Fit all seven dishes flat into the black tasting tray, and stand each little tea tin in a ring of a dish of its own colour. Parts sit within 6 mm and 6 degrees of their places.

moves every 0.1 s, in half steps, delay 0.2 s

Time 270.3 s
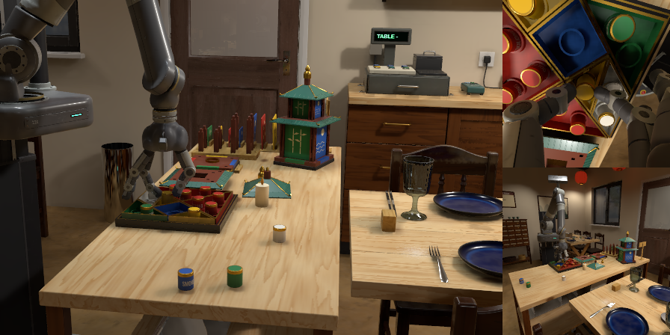C515 R451612628501600500400501497024t500474675i530596676m500521678r470595676e414454650

hold
hold
hold
Rt500506498m500492497
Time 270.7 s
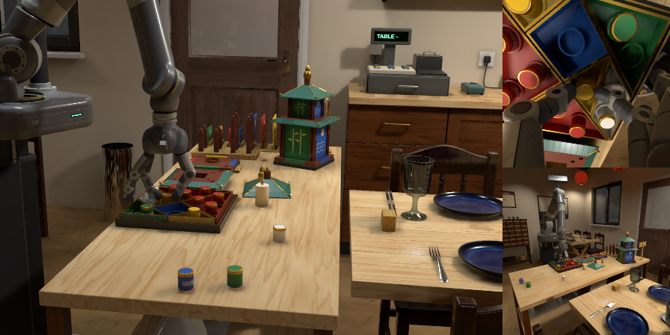C515 R451613628501600500400501497024t500474675i530596676m500521678r470595676e415454650

R502502499t500501500m500499500
Rt500498500m500501500
R499496498t500497500m500502500
R499474498t500496500m500503500
R503452494500498500500t500492500i500508496m500510500r500508496e462472501
R515450466500492500500i500518490r500516491
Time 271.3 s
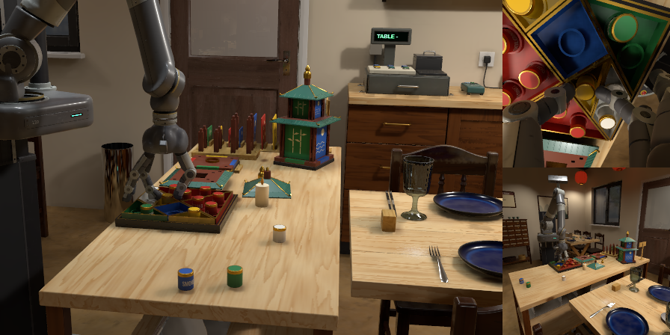C515 R451611628501600500400501497030t500471676i530596676m500524678r470595676e413453650

R530460432500488500500t500495500i500520488r500517491
R542478413500484500500i500518488r500516490
R544494408500480500500i500512490r500513490
R543500406500480500500i500508493r500511491
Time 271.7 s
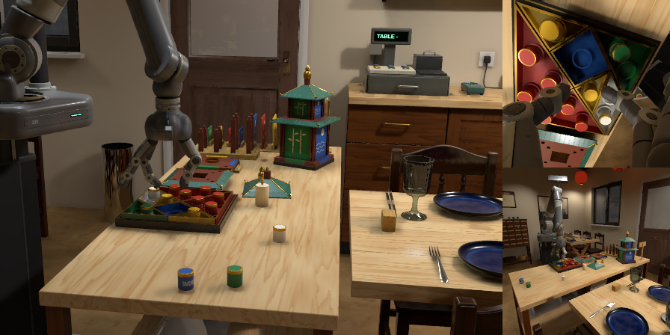C515 R456602615501600500401501488045t500465676i530616664m500533678r470613667e410450644

R545500405500480500500i500505496r500508493
R543500406500476500500r500505496
R543500406500476500500i500501499
R543500406499476498500
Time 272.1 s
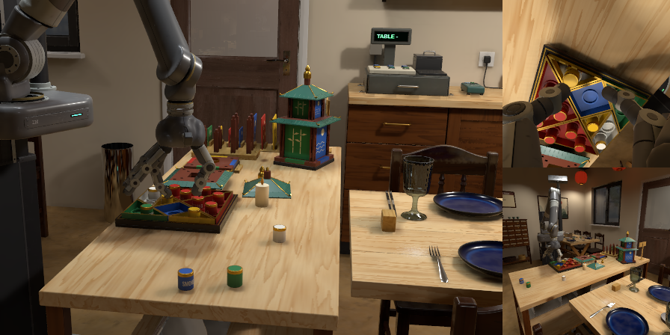C515 R466602594500600501404500471046t500464676i530625657m500533678r470623658e418456633

R544500408499476498500
R544500408499476498500i500505496
R543500406499476498500i500505496
R543500406500476500500
